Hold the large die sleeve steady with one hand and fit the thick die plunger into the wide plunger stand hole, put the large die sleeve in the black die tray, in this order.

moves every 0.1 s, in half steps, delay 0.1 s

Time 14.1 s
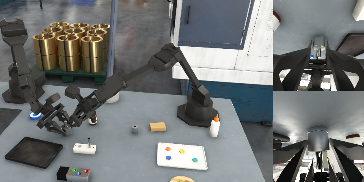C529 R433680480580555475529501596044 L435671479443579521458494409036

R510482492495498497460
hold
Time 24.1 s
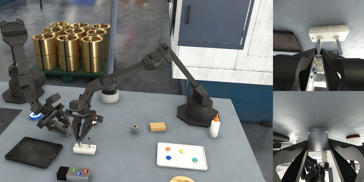C529 R433680480580555475528502596039 L444671453481574435593493465012

L497494489
hold
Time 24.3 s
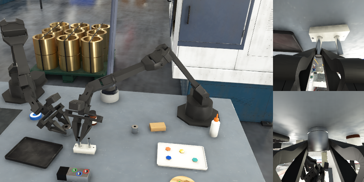C529 R433680480580555475528502596039 L444671453481574435593493465012

hold
L496488491499500502518
L496484491
L496482491
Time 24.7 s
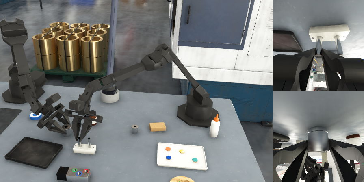C529 R433680480580555475528502596039 L444671453481574435593493465012

hold
hold
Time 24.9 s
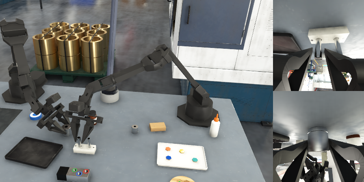C529 R433680480580555475528502596039 L444672453482575436593492465030

R507474492 L495460492
R505464491 L497446498
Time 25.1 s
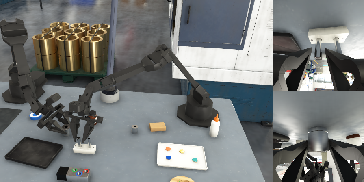C529 R433680480580555475528502596039 L444672453482575436593492465030

R503442488 L500418507498498508500
R500420481495500497500 L505386519498498508511
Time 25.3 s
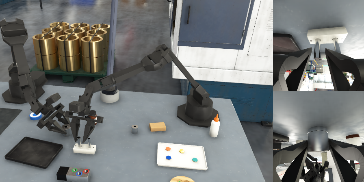C529 R433680481579556476528501596039 L445672453484575436593491465030

R491404460493504496500 L510362529502500508500
R483402434490508494500 L519360539510504506524
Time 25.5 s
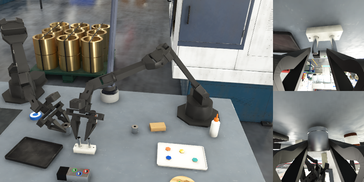C529 R432676481579558478528499596039 L447666454485576436594490466041

R467416406490512494500 L531376542521508503500
R454434385488516493500 L541394536528510500516
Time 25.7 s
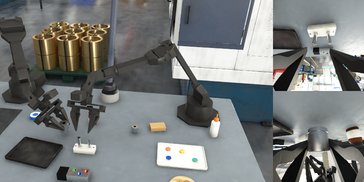C529 R430672476578558476530499595039 L449658458485579441593491464059

R446444368489518491500 L545416526528508500500
R443462364492520493500 L541434513522504502500
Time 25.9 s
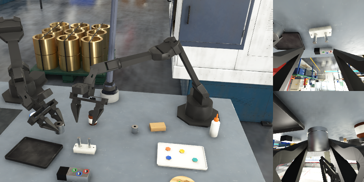C529 R426669467577556471535500594039 L452654461485584448591492460066

R446478375494518494500 L528448503512502503500
R456488390494516494500
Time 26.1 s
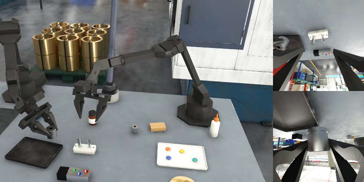C529 R422669460576556468539500592039 L454652462485587452591493459066

R470502417
R484514441492508493500
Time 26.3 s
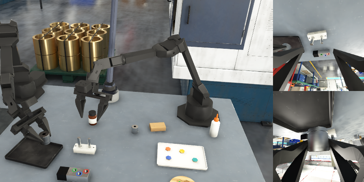C529 R418671452575556465543500590039 L455652462486588454591493459066

R496520463492504493500
R504518474
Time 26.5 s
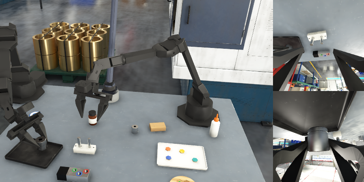C529 R416676449575555463544500590039 L455652462486588454591493459066

R508510479
R508502479
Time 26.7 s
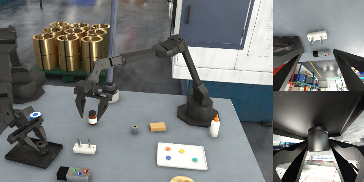C529 R416679449575555463544500590039 L455652462486588454591493459066

R507498481
R504502486
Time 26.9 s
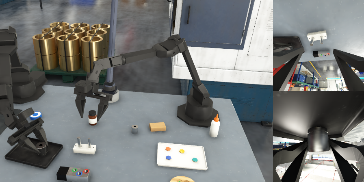C529 R417679448576554462544501590039 L455652462486588454591493459066

hold
R501502494498500499500
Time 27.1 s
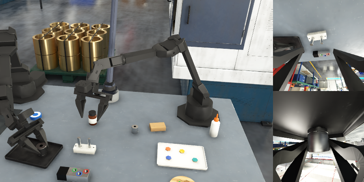C529 R417679447576552462545501589039 L455652462486588454591493459066

hold
hold
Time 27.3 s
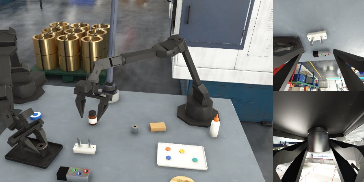C529 R417679447576552462545501589039 L455652462486588454591493459066

R499492495499500502527
R499482495
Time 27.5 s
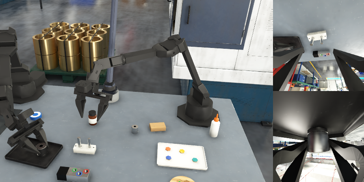C529 R417679447576552462544501590043 L455652462486588454591493459066

R500476493
R501468491
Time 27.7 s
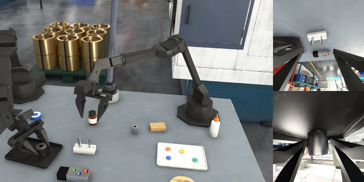C529 R417680448576554463544500590057 L455652462486588454591493459066

R498458492
R492446493495502501500
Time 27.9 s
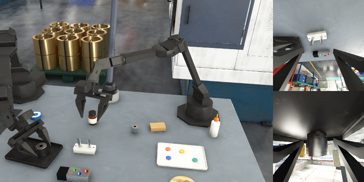C529 R417681448575555463544499590066 L455652462486588454591493459066

R480426498497502505500
R468408502498502511500
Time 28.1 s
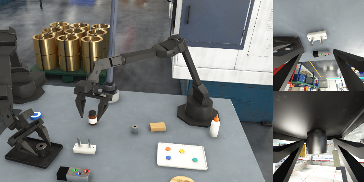C529 R416678448575556464544499590066 L455652462486588454591493459066

R457392510501502514500
R450384514502502520500
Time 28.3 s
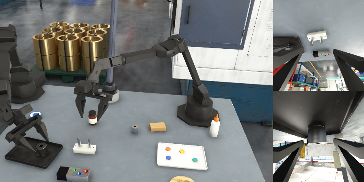C529 R413672449572559465545498589066 L455652462486588454591493459066

R446380517504500525500
R444380516504500528500
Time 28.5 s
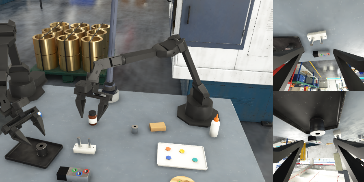C529 R411667451570563466546497589066 L455652462486588454591493459066

R451390508499500525500
R462406501496500519500
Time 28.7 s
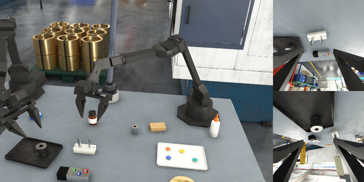C529 R407661453565570469546496589066 L455652462486588454591493459066

R477430496493500512500
hold
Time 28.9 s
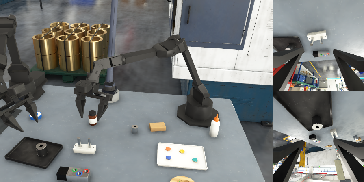C529 R403656454560574471546498589066 L455652462486588454591493459066

R494456490
hold
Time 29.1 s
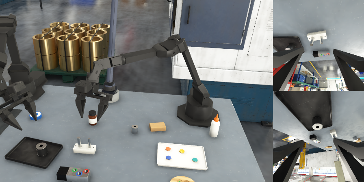C529 R403656454559575471546499589066 L455652462486588454591493459066

hold
hold
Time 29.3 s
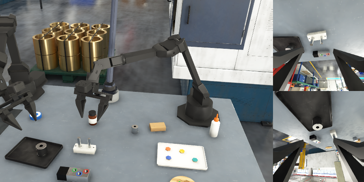C529 R403656454559576471546499589066 L455652462486588454591493459066

hold
hold
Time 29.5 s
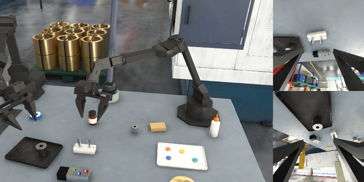C529 R403656454559576471546499589066 L455652462486588454591493459066

hold
L502460497498500508500
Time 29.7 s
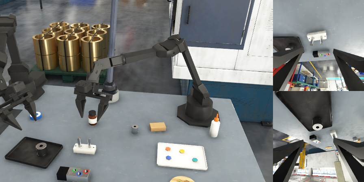C529 R403656454559575471546499589066 L455652462486588454591493459066

hold
hold
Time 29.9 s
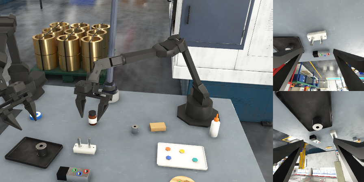C529 R403656454559575471546499589066 L455652462486588454591493459066

done
